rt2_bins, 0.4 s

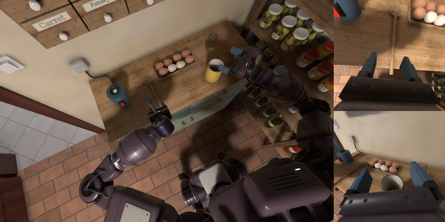R 673 -246 198, 89 45 -3, 45 -88 13, 94. L 634 149 100, 70 -9 -71, -5 -100 7, 58. Camera 377 175 810, 30 -8 -95, -44 -90 -6

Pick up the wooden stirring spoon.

0 121 117 73 132 163 122 0 130 113 128 138 127 138 98
